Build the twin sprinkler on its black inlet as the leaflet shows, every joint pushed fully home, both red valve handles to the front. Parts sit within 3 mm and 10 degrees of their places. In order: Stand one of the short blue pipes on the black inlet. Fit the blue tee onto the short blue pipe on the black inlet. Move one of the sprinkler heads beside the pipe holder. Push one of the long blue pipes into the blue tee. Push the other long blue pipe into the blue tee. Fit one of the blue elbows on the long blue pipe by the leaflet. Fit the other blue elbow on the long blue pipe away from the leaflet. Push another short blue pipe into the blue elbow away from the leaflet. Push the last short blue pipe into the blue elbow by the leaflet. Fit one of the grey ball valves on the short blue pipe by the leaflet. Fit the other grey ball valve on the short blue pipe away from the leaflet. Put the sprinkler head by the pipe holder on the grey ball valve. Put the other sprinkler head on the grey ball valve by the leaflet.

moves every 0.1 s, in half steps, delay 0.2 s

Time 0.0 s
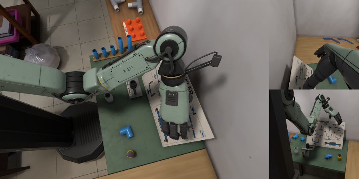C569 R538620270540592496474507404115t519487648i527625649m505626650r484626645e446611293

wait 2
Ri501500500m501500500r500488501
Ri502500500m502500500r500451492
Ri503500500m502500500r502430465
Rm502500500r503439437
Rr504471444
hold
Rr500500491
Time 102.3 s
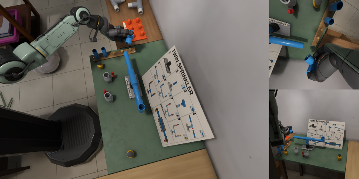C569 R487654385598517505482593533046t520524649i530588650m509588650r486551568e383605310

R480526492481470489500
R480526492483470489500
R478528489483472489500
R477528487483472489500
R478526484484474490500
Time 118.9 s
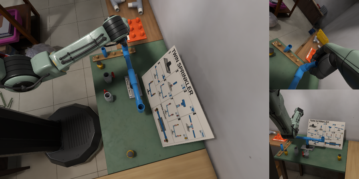C569 R481648372523597508476497597016t519539648i531575649m507572649r486551568e404599300

hold
R502504499t501511497i499493498m500495498
R502498499t501500500i500499500m500499500
R500498500t500499500i500501500m500501500
hold
Rt499500500i500501500m500501500
Ri500501500m500502500
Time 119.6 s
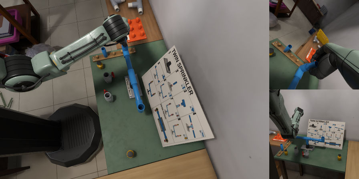C569 R481648372523597508476498597019t520537648i531576650m507573649r486551568e404599300

Rt500496500i500505500m500506500r500500501
R500496500t500490500i500510500m500513500r500498505
R495476498t500488500m500512500r500499506
R485456497500498500500t500492500r500499506
R466456495502492499500t500497500r500499506
R447472498501484497500r500499506
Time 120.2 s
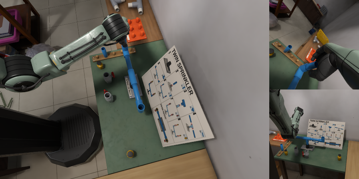C569 R481646371523597508476498597038t519528648i531586650m508585649r487550572e403599300

R432504504501474497500r500499504
R425534507501466497500m501500500
R428558513500462496500
R434574516502462495500r500500501
R441582517503464496500
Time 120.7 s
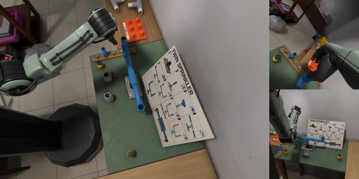C569 R466642372524596513458498591044t519525648i531587650m508587649r487549579e396604298

R446584517503466496500
R452576516503468496500
R455566514503472496500
R465552511501480497500
R475538508501486497500
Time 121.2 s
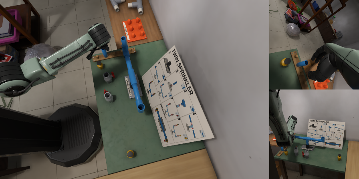C569 R449664377522595523430499571044t519525648i531587650m508587649r487549580e390606299

R487520505502492499500
hold
hold
hold
hold
